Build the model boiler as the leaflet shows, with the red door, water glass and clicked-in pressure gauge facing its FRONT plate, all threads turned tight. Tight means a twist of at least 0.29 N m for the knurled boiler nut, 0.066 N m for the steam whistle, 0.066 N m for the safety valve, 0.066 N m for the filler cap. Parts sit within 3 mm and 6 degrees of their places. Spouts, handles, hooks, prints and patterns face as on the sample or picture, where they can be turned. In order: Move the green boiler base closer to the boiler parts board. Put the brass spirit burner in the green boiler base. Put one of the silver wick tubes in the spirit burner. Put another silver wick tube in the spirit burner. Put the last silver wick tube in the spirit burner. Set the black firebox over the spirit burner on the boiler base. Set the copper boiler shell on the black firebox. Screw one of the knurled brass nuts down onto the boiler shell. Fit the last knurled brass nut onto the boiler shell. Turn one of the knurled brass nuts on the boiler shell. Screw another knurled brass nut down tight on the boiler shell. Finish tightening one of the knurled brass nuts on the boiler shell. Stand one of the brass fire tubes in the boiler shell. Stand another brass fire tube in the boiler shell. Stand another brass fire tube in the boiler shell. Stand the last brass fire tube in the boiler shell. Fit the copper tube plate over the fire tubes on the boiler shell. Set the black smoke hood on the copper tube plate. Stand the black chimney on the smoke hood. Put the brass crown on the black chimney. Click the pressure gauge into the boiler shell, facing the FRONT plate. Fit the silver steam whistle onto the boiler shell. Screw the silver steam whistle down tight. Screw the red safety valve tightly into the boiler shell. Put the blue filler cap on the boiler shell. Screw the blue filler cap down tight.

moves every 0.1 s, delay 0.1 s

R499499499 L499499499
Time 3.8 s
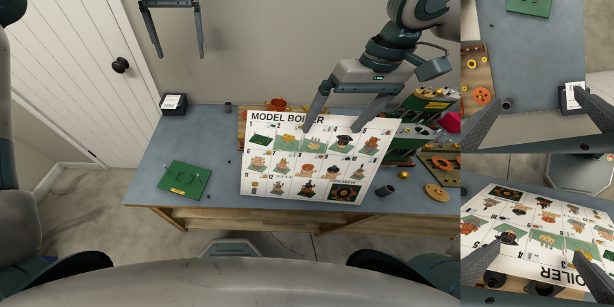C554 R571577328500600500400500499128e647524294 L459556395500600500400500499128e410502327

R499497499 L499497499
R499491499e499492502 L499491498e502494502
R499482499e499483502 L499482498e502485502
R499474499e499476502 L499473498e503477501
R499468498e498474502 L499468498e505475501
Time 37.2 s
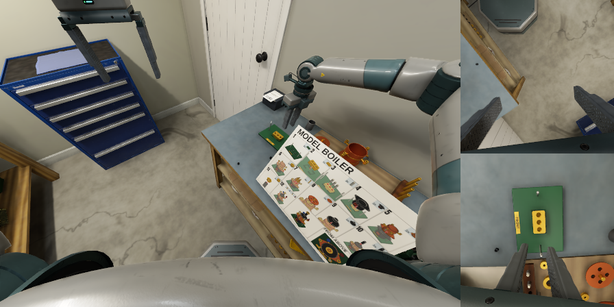C554 R573630388501600500593499536033e624542322 L431556359500600500401500484128e371502301

R523486446500542500500
R523493446500542500495
R520503452499537500500
R517512460499530500500
R511523472499521500500e513510486
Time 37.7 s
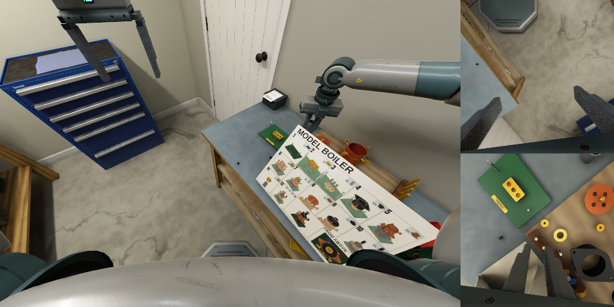C554 R582623365500600501597500475023e642538306 L431556359500600500401500484128e370502301

R507534482499513500500e506514495
R503545490499507500500e499517503
R501550495500503500497 Le502499500
R500544498
R499531499
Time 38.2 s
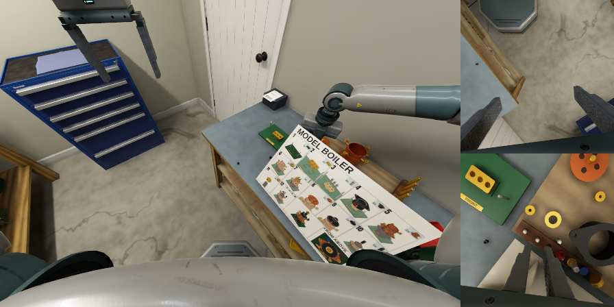C554 R586638357500600499589500455022e645544303 L431556359500600500401500484128e371502301

R500518498
hold
hold
hold
R500504499
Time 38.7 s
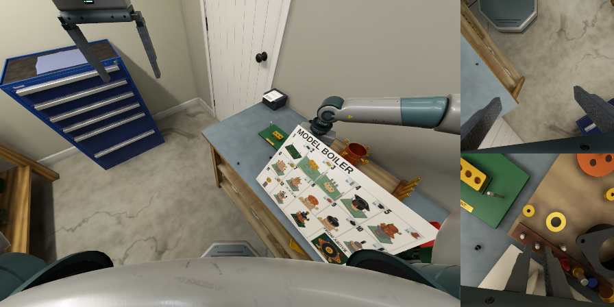C554 R586649357500600500589500455020e644548304 L431556359500600500401500484128e371501301

R500509499500499500500
R500515499
R500517499
R501516499
R500513499
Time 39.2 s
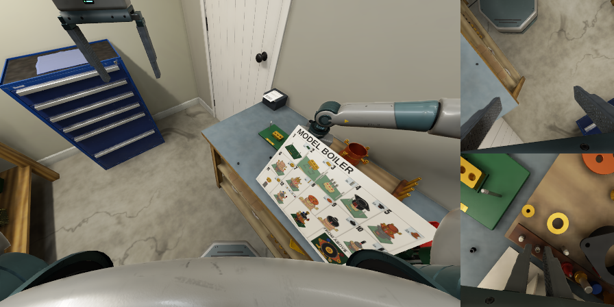C554 R586655357500600500590500456020e643551305 L431556359500600500401500484128e371501301

R500508499
hold
hold
R500499499500500500495
hold
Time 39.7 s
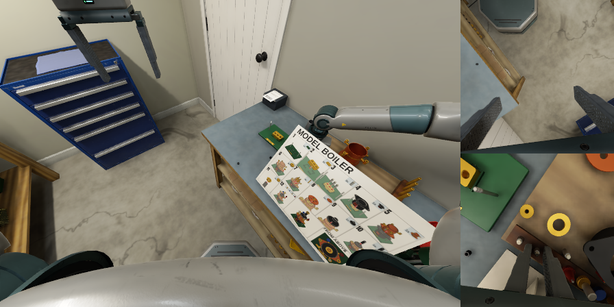C554 R586658357500600500590500455020e643553305 L431556359500600500401500484128e371501301

hold
R499499499500500500495
hold
R499499499500500500497
hold
